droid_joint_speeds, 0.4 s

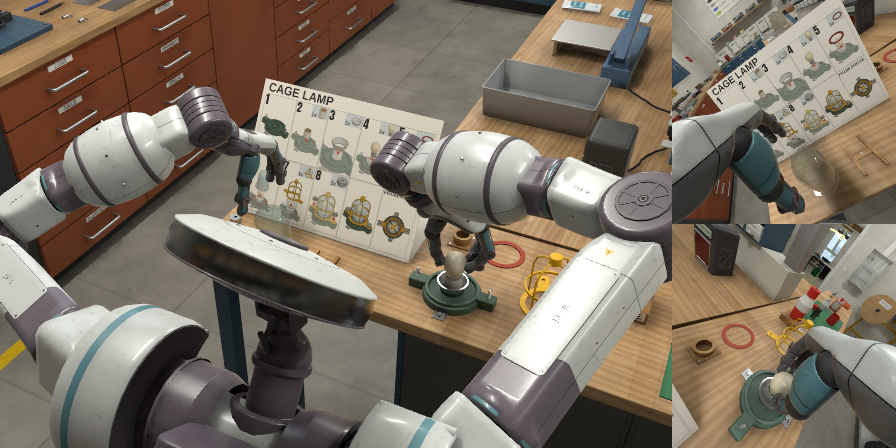R joints 151 23 -109 105 -89 106 -34, 707 -53 94, 0 2 -100, 34 -94 -2, 34, tips 22 32 153, 34 86 154, 8 86 154. L joints 110 73 -53 121 71 -84 43, 677 359 145, 1 0 -100, -100 1 -1, 103, tips 21 4 154, 34 -119 155, 9 -119 154. Torso joints 298. Base. Camera -391 -361 1021, 71 36 -60, 45 -89 -1

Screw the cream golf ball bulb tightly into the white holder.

[0.01, -0.23, -0.23, -0.66, 1.11, 0.16, 1.50, 0.83, 0.000, 0.000, 0.000, 0.000, 0.000, 0.000, 0.000, 0.000, 0.000, 0.00, 0.00, 0.00, 0.00, 0.00, 0.00, 0.00, 0.14, 0.000, 0.000, 0.000, 0.000, 0.000, 0.000, 0.000, 0.000, 0.000, 0.000, 0.000, 0.000, 0.000]
